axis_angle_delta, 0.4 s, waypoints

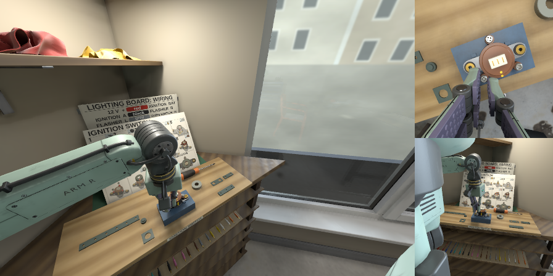R 547 -83 103, 17 -4 -98, -24 -97 0, 8. Base. Camera 236 -45 484, 77 -43 -47, -48 -87 0

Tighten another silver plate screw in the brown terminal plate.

position: 0.4 0.6 0.0; rotation: 0.00 0.01 -1.00 42.2; gripper: 0.8
base: 0.0 0.0 0.0
